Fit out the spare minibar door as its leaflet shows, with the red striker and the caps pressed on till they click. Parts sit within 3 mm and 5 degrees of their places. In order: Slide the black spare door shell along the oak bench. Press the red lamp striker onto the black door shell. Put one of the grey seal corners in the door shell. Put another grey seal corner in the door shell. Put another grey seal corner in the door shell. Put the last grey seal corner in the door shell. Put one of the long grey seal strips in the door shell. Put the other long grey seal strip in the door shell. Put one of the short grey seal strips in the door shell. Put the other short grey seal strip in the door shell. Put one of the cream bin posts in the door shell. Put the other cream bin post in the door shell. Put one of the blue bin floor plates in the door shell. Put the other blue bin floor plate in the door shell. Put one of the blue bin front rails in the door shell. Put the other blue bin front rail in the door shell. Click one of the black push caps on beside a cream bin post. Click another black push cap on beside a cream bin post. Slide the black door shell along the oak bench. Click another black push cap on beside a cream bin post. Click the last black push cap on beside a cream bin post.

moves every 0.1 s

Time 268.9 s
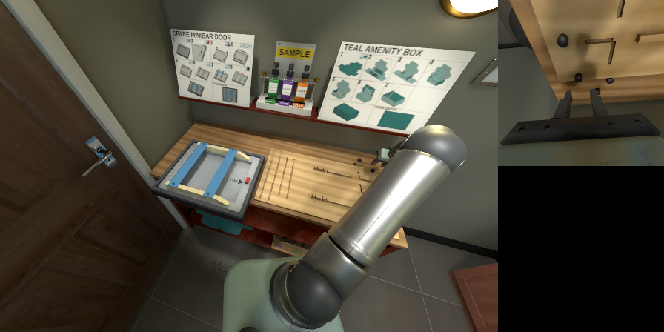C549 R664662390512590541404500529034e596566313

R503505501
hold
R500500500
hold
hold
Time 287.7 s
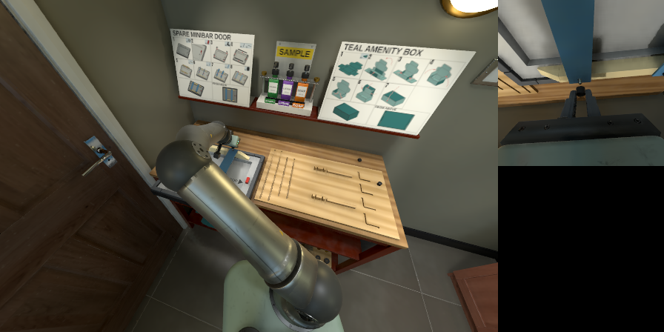C549 R480652414518582555405500531017e470563302

R498505496
R499504499
R500502500
R501502500
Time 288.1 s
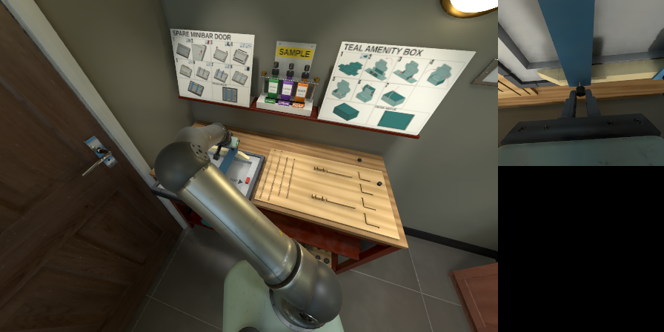C549 R480653414518582555405500531017e470563301

R500503500
R500504500
R500505500
R500507500
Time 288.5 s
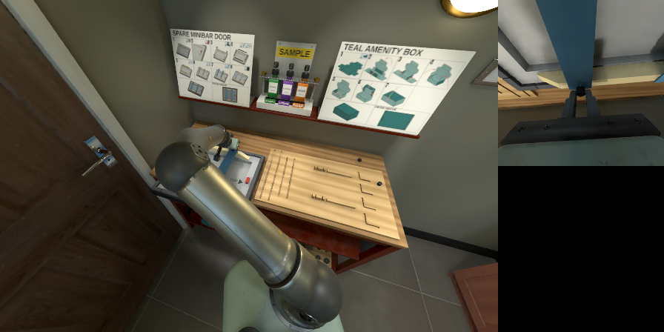C549 R480655414518582555405500531017e470564302

R500508500
R500507500
R500508499
hold
hold
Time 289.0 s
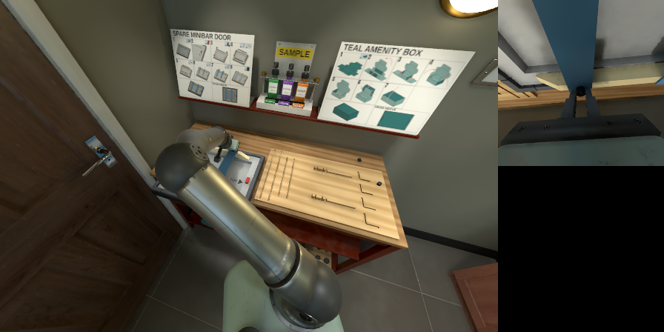C549 R480656414518581556405499531017e469565302

R500503500
R500500500
R500499500
hold
hold
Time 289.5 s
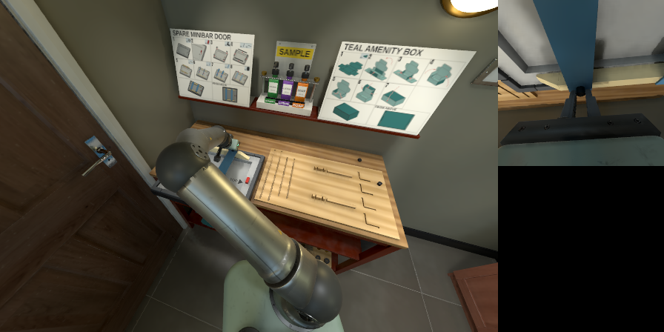C549 R480656414518582555405500531017e469564302

hold
R500499500500500500510
R500499500500500500508
R499498499
